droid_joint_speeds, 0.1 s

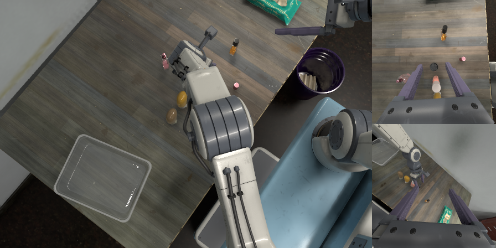R joints 59 -17 142 60 55 45, 558 -313 1181, 73 17 -67, 49 -81 32, 80. L joints -38 61 80 41 28 98, 692 -237 863, 3 -42 -91, -100 -7 0, 60. Torso joints 758. Camera 511 107 1804, 11 -16 -98, -81 -59 0

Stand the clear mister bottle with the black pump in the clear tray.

[0.00, 0.00, 0.00, 0.00, 0.00, 0.00, 0.00, 0.02, 0.35, -0.20, 0.21, -0.10, -0.25, 0.25, 0.000]
